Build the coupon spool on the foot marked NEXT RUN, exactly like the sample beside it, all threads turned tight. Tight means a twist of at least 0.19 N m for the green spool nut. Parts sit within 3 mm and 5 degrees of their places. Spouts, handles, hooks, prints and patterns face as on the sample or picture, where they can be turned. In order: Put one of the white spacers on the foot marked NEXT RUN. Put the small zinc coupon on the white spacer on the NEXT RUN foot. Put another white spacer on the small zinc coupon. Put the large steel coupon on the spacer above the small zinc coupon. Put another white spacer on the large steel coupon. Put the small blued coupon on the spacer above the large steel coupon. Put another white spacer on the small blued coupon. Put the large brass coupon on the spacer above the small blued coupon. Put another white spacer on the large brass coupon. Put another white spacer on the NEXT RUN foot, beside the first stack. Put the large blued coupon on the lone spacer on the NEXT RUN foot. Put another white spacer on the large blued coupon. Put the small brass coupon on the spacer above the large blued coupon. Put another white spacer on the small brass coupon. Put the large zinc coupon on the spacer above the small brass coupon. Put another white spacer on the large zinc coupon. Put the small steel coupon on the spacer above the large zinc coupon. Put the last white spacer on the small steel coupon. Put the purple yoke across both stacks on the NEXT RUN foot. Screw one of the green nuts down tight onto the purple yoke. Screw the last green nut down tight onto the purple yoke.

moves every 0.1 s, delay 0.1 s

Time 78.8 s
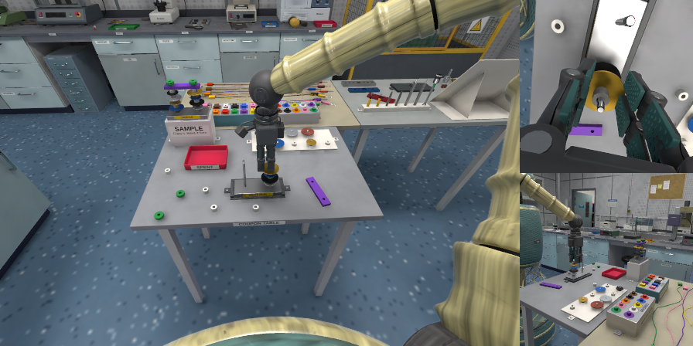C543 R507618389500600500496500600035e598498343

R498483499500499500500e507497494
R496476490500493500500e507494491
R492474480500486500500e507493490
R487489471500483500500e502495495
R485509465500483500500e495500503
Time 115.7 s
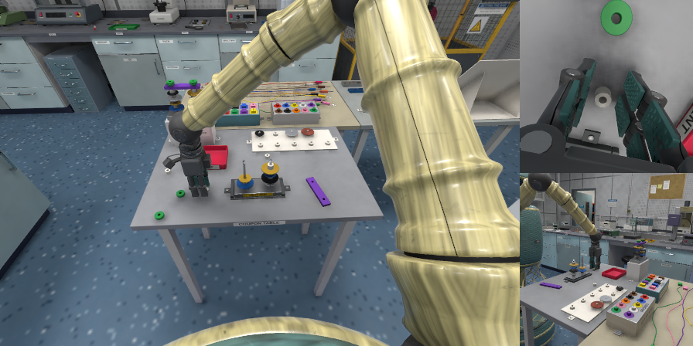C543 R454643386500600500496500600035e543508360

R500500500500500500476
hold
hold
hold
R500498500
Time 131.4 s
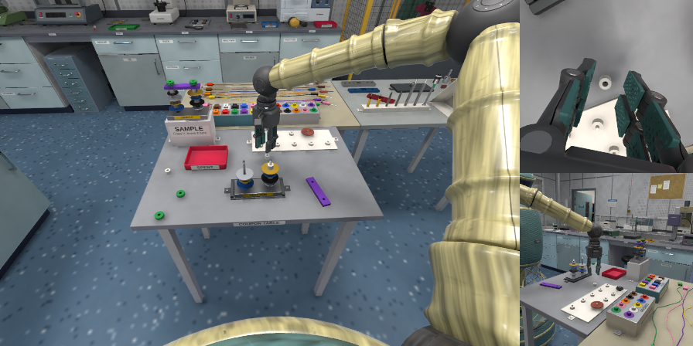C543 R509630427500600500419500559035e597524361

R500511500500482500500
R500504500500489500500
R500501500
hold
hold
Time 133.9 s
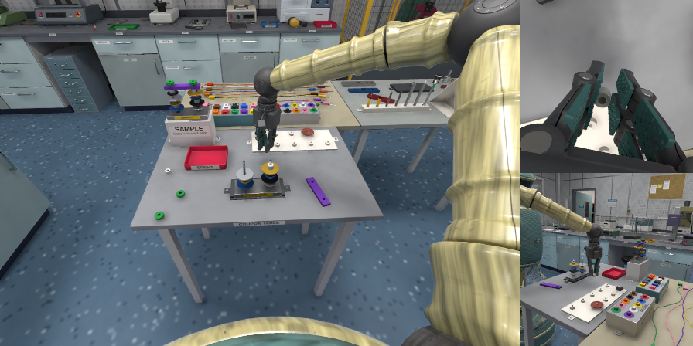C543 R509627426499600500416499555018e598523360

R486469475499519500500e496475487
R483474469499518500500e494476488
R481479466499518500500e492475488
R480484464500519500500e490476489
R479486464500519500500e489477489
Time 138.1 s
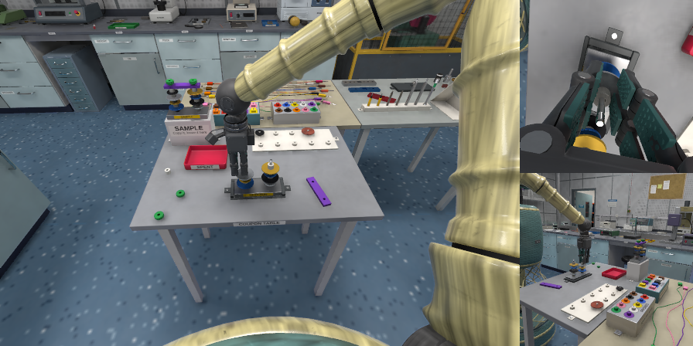C543 R487623388500600500496500600028e579497349

hold
R500499501
R500489500
R500476500500500500518e509494493
R500463504e513491489
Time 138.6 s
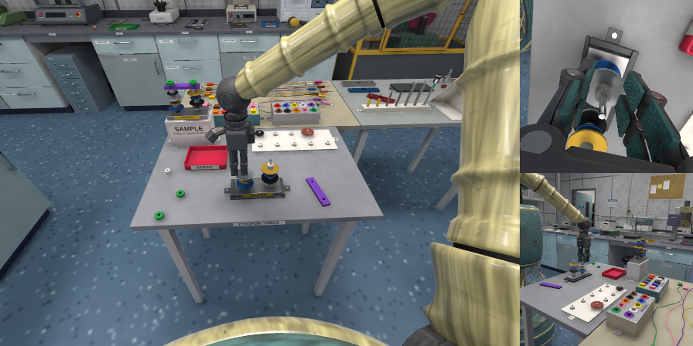C543 R487620388500600500496500600035e579497349

R502456511e514490488
R505462524e510496494
R507474538e506504502
R509492547e500513510
R509506549e496518515
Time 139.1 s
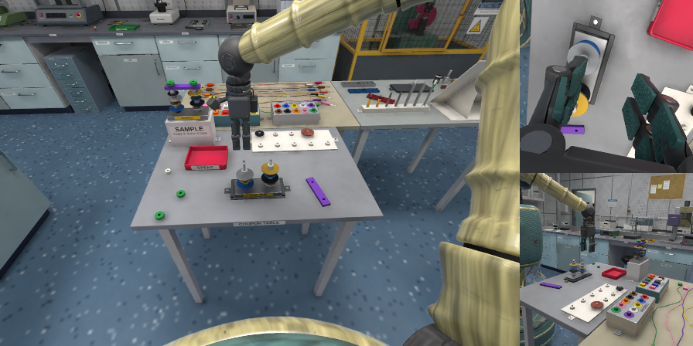C543 R490602401500600500496500600053e585495346

R509513549e494521518
R509515549e492521519
R509517549e491522519
R509517549e490523518
R509517549e489525518
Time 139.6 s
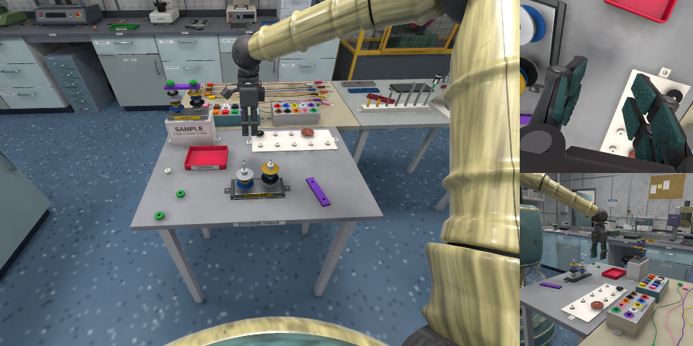C543 R495609427500600499496501600053e582506355

R509517549e487526518
R508517549e486526517
R508518548e484528518
R508521546e483530518
R508525544e482532517
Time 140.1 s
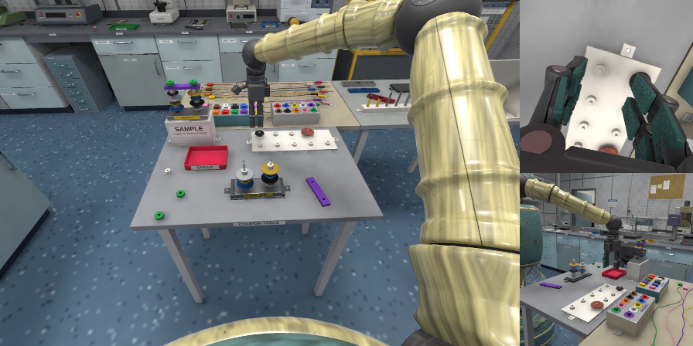C543 R501618453500600499496501600053e575520365

R507529537e483531515
R505532528e486529512
R502527516e491521508
R501519506
R500509501
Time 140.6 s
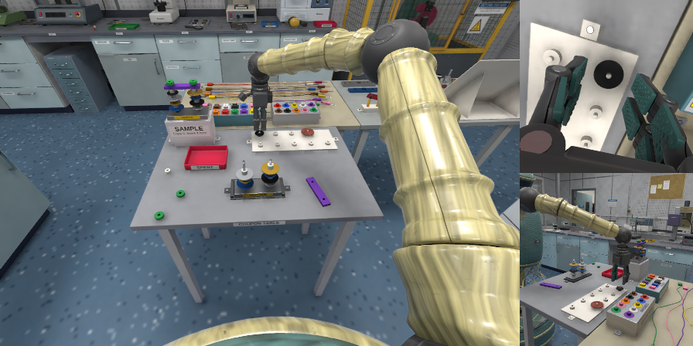C543 R504632468500600499496501600053e567536373

R499503500
hold
hold
R499508500
R499515500
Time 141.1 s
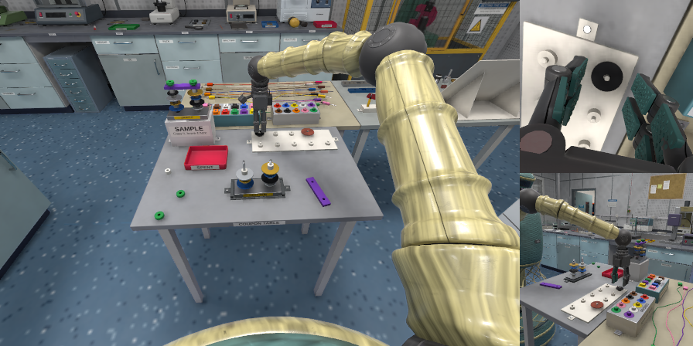C543 R504634468500600500496500600053e566537373

R499518500
R500514500
R500507500
R499503500
hold
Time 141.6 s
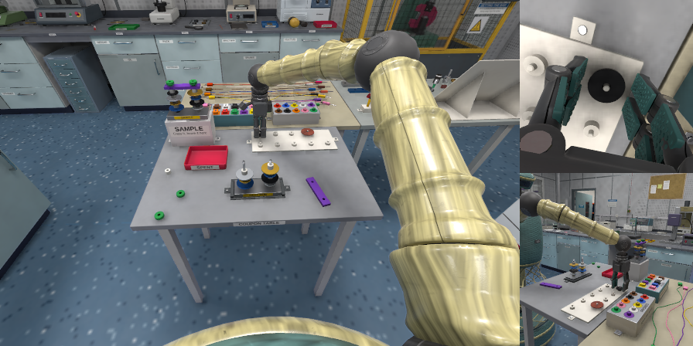C543 R504641469500600500496500600053e565541375

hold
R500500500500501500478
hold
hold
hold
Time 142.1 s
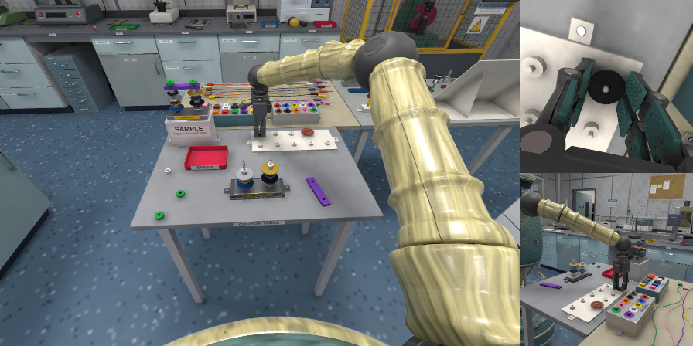C543 R503641469500600500496500600038e565541375

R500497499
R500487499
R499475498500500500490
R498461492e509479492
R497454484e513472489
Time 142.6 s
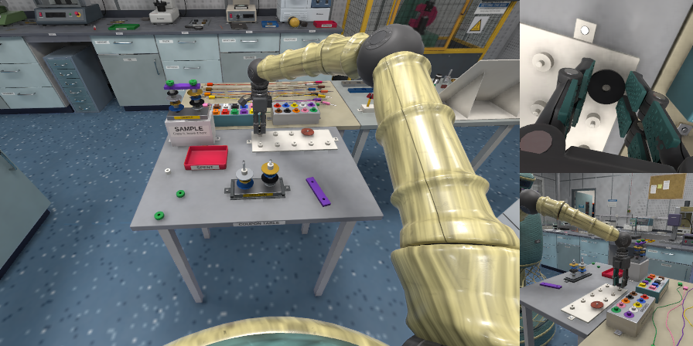C543 R503635468500600500496500600038e566538374

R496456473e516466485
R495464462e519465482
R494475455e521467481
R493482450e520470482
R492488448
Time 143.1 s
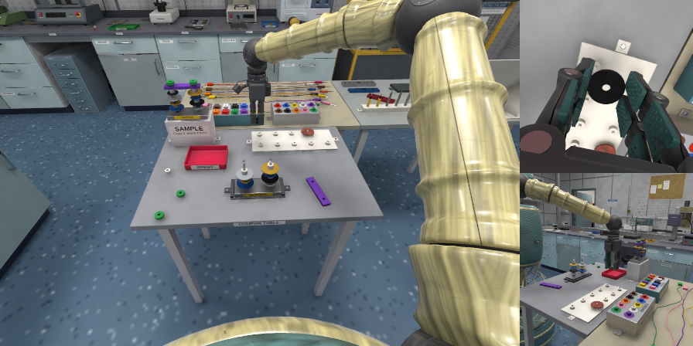C543 R501616450500600501496499600038e575520365

R492490447
R492491447
R492491447e514478482
R492491447e513481483
R492491447e511480483
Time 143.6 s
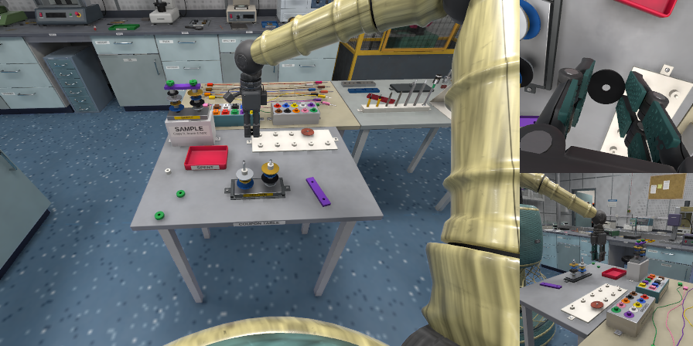C543 R496610422500600501497499600037e583506355

R492492446e508480483
R492493447e506481483
R492498450e504485486
R493503457e502488490
R495509471e499494495
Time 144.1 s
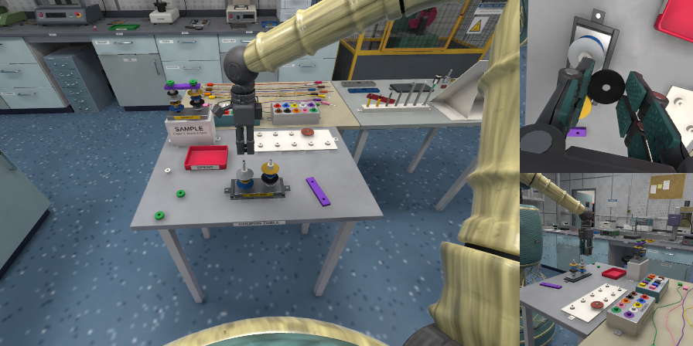C543 R492608394500600501496499600037e587496346

R497511484e498500500
R499508493
R499502499500499500500
R499500500
hold
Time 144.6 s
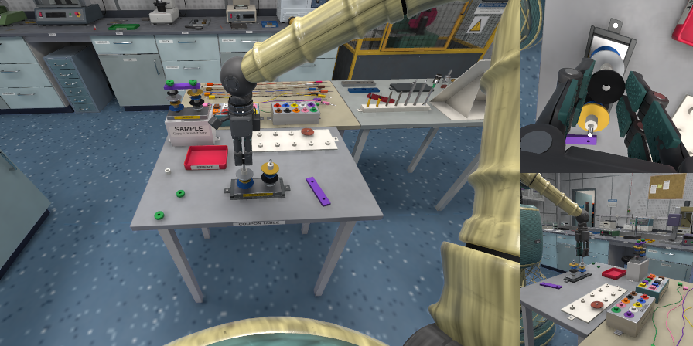C543 R491611388500600500496500600037e586494345

R500500500
hold
R500500500
R500501500
R500503500
R500504500
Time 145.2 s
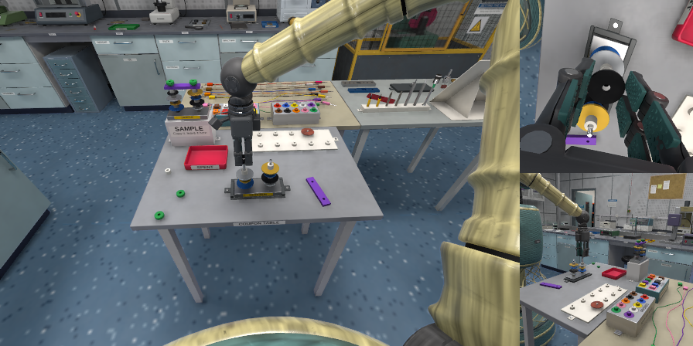C543 R491611388500600500496500600037e586494345

R500505500
R500505500
R500504500
hold
hold
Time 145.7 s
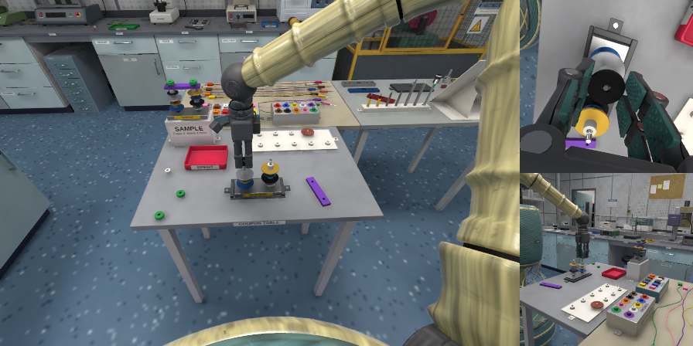C543 R491614388500600500496500600037e586495346

hold
R500501500
R500504500
R500511500
R500516500
R500518500
R500522500500500500515
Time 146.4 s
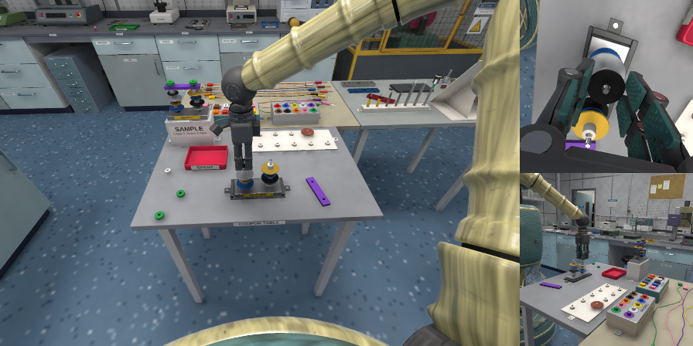C543 R491616389500600501496499600037e584495347

R500511500500500500500
hold
hold
R499498500
R499490501e505499498
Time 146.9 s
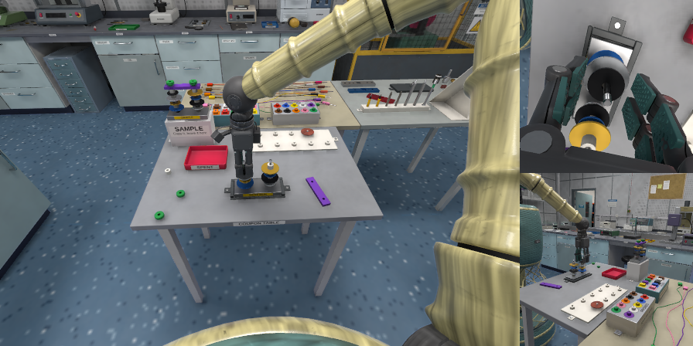C543 R491621388500600500496500600053e583497348

R497479501e505496495
R484473504e493493497
R468475508e478494502
R456487511e464500509
R452500513500500500482e457506514
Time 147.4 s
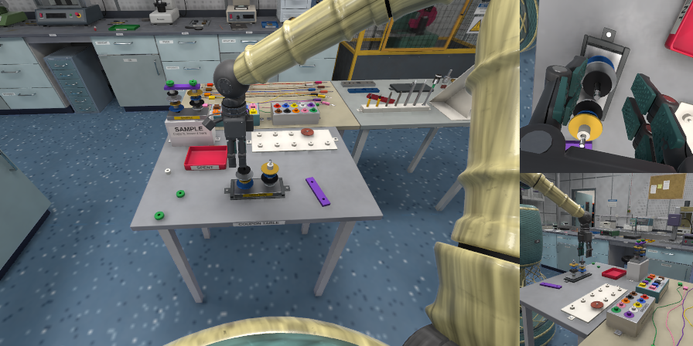C543 R484611390500600500496500600052e580495348

R451507513e454510515
R451510513e454513515
R452511513e455515514
R452511513e455516512
R452511513e455517511
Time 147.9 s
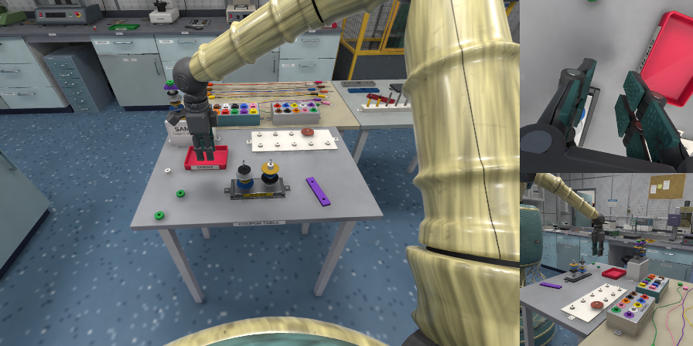C543 R459614398500600500496500600035e556500355

R451512513e455520510
R452512513e456521508
R452513513e455523507
R453516513e457525506
R456520512e458528506
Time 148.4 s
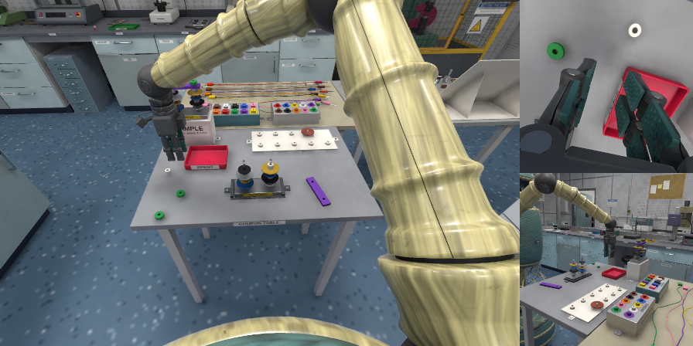C543 R433620405500600500496500600035e532511360

R464526511
R473529508
R484525505
R494517503
R499509501
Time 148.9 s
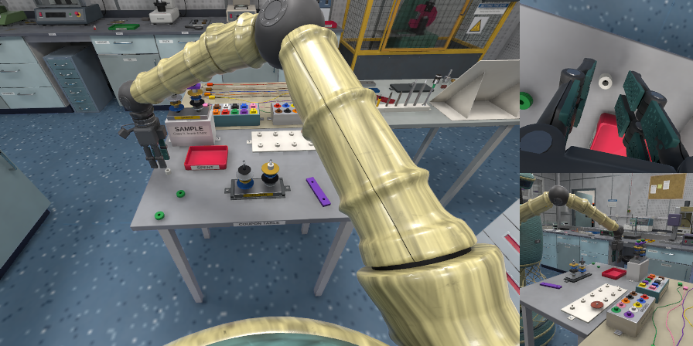C543 R416633410500600500496500600035e514525363

hold
hold
hold
R500507500
R500515500
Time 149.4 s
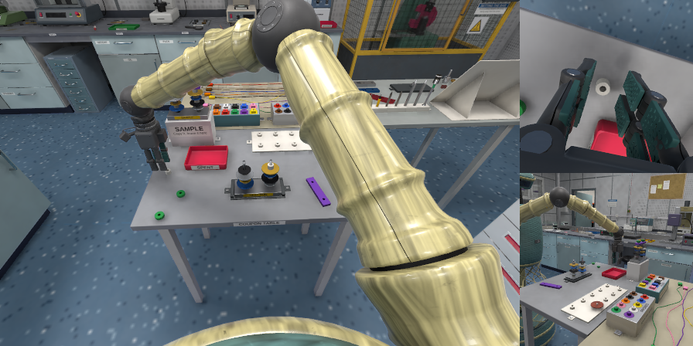C543 R415636411500600501496499600035e513526363

R500517500
R500513500
R500507500
R500504500
hold
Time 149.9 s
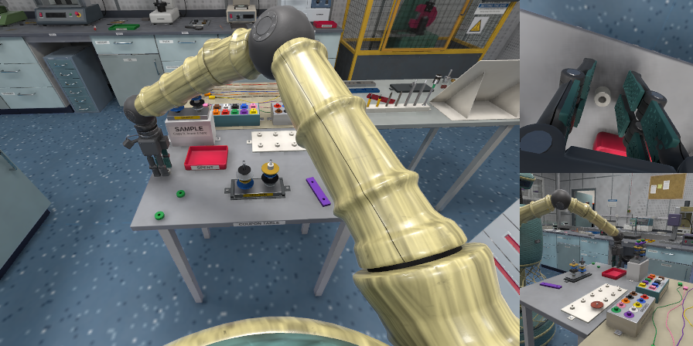C543 R415643411500600501496499600035e512530364

hold
R500499500500500500476
hold
hold
hold
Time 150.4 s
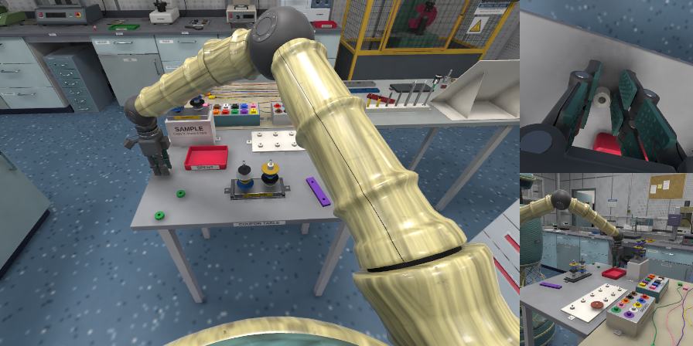C543 R415643411500600501496499600018e512530364

hold
hold
R500498500e502502502
R500489500e504497500
R501477500e506489497
R504462498e509480495
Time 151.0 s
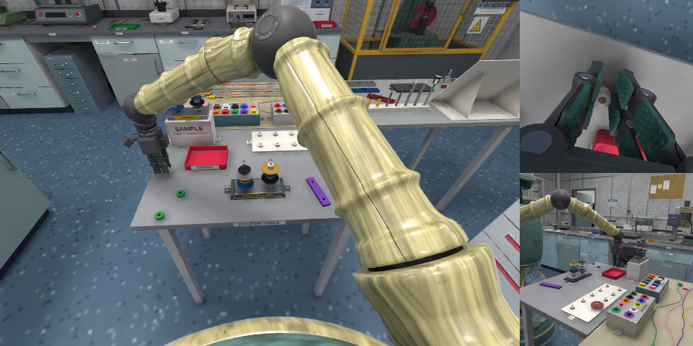C543 R415640411500600501496499600018e513529364

R508452496e515473493
R517453494
R528459492
R538467489
R544476487
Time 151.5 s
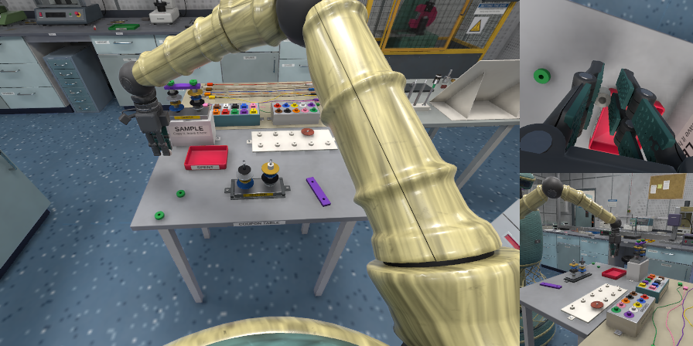C543 R424617408499600501496499600018e523514360

R548484486e546477494
R549489485e547481495
R551490485e547482493
R550490485e546482490
R550491485e546485488
